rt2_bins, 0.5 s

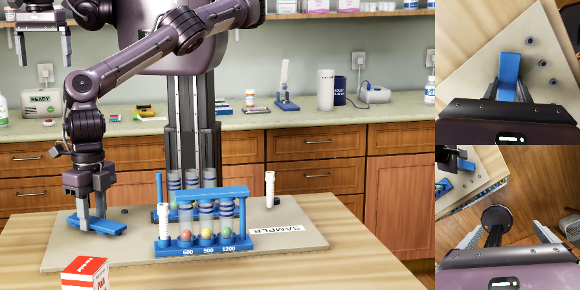R 393 -208 336, 0 0 -100, 0 -100 0, 110. L 610 6 27, 0 0 -100, -95 31 0, 38. Base. Camera 1679 588 498, -93 -26 -25, -27 96 -2

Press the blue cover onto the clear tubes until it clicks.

0 128 128 128 128 128 128 0 123 136 178 127 128 48 193 128 128 128
